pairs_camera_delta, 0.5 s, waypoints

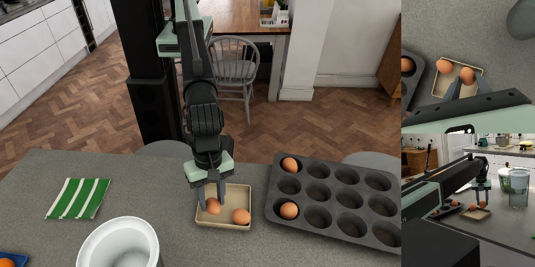R 30 182 677, 8 82 57, -93 26 -24, 40. Camera 1571, -7 -75 -65

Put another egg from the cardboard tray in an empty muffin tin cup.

position x=-2 y=-21 z=-18 rotation rx=+0.2 ry=+0.0 rz=+0.0 grip=-2
